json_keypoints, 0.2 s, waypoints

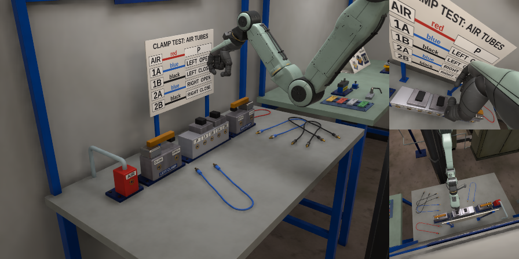R 540 -370 323, 8 7 -99, 66 -75 0, 19, tips 22 28 129, 23 81 131, 8 53 90, -13 48 80. Base. Camera 509 1103 689, 9 -92 -38, -100 -8 -2
{"arm": {"points": [530.6, -378.2, 442.5, 527.4, -354.7, 323.3, 553.4, -384.4, 323.2], "thumb": [22.1, 28.1, 129.3], "index": [23.2, 80.8, 130.7], "middle": [7.8, 52.6, 89.8], "ring": [-13.3, 48.4, 80.2]}, "base": [0.0, 0.0, 0.000]}

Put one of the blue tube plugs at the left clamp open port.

{"arm": {"points": [535.5, -352.1, 414.3, 538.7, -329.8, 295.2, 556.8, -358.6, 295.1], "thumb": [22.6, 32.5, 129.0], "index": [23.6, 78.2, 130.7], "middle": [7.8, 52.7, 89.8], "ring": [-13.3, 48.4, 80.0]}, "base": [0.1, 0.0, 0.000]}
